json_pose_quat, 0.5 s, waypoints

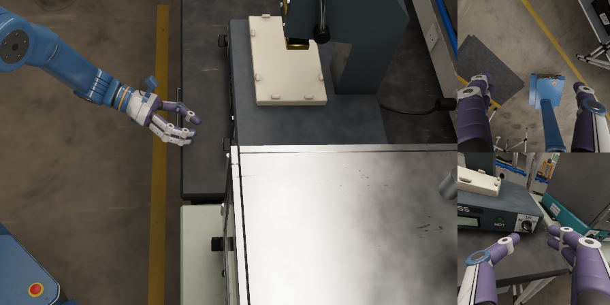R 661 -366 1003, 41 -88 -23, -80 -47 36, 45, tips 0 -31 145, 12 30 146, -12 30 146. L 659 226 1114, 0 0 -100, 0 -100 0, 126, tips 0 75 145, 12 -74 147, -12 -74 147. Camera 166 -857 2000, 43 33 -84, 67 -74 5
{"right": {"position": [0.661, -0.366, 1.003], "rotation": [0.425, 0.730, -0.289, 0.451], "gripper": 0.045, "thumb": [0.000, -0.031, 0.145], "index": [0.012, 0.030, 0.146], "middle": [-0.012, 0.030, 0.146]}, "left": {"position": [0.659, 0.226, 1.114], "rotation": [0.000, -1.000, -0.001, 0.001], "gripper": 0.126, "thumb": [0.000, 0.075, 0.145], "index": [0.012, -0.074, 0.147], "middle": [-0.012, -0.074, 0.147]}}

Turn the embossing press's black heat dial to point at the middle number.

{"right": {"position": [0.670, -0.392, 0.982], "rotation": [0.485, 0.751, -0.045, 0.447], "thumb": [0.000, -0.032, 0.145]}, "left": {"position": [0.660, 0.226, 1.114], "rotation": [0.001, -1.000, -0.001, 0.000]}}
